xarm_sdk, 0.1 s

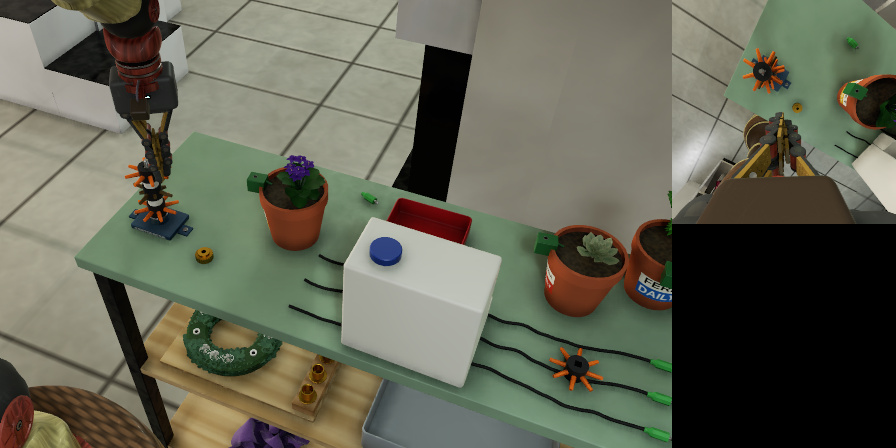R 531 202 211, -1 0 -100, 65 -76 0, 0. Base. Camera -65 -453 914, 62 34 -70, 49 -87 1
arm.set_servo_cartesian([531.4, 202.4, 211.3, -180.0, 0.3, 40.9])
arm.set_gripper_position(0)
base.move(0.0, 0.0, 0.0)

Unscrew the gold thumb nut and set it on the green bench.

arm.set_servo_cartesian([533.5, 198.6, 198.5, -180.0, 0.4, 46.9])
arm.set_gripper_position(258)
base.move(-0.1, 0.0, 0.0)
